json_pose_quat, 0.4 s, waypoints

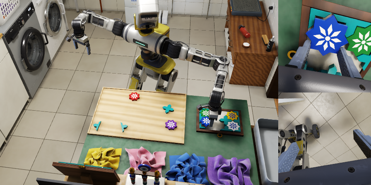R 280 -380 194, 0 0 -100, 0 -100 0, 110. L 242 601 52, 0 1 -100, -89 -45 0, 54. Base. Camera 1325 901 1413, -55 -42 -72, -58 81 -3
{"right": {"position": [0.280, -0.380, 0.194], "rotation": [0.000, -1.000, 0.001, 0.000], "gripper": 0.110}, "left": {"position": [0.242, 0.601, 0.052], "rotation": [0.003, -0.852, 0.523, 0.001], "gripper": 0.054}, "base": [0.000, 0.000, 0.000]}

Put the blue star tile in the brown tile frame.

{"left": {"position": [0.242, 0.600, 0.048], "rotation": [0.003, -0.853, 0.523, 0.001], "gripper": 0.033}}
